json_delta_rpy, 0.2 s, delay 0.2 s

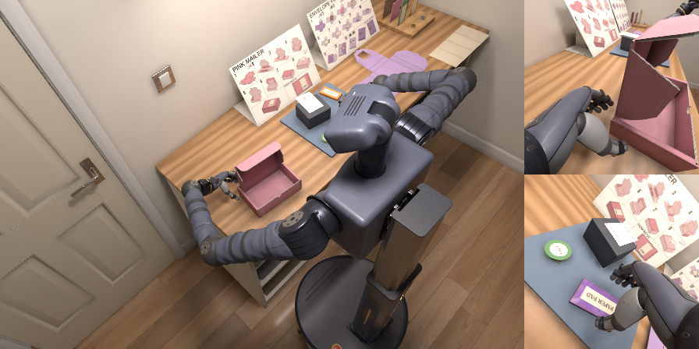R 458 -481 889, 0 0 -100, 96 27 0, 74, tips 15 2 124, 21 91 125, 4 91 126, -12 92 122, -28 93 108. L 535 125 877, -50 -41 -77, -63 78 0, 72, tips 15 -4 124, 21 -90 125, 4 -90 126, -13 -91 121, -27 -93 108. Base. Camera -248 535 2184, 48 -33 -82, -68 -73 -11

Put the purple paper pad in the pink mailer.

{"right": {"position": {"x": -0.4, "y": 0.0, "z": -7.8}, "grip": 0.60, "thumb": {"thumb_x": -0.9, "thumb_y": 2.7, "thumb_z": 0.0}, "index": {"index_x": 0.0, "index_y": -4.2, "index_z": 0.0}, "middle": {"middle_x": 0.0, "middle_y": -3.2, "middle_z": 0.0}, "ring": {"ring_x": 0.0, "ring_y": -2.5, "ring_z": 0.0}, "little": {"little_x": 0.2, "little_y": -5.6, "little_z": 0.0}}}
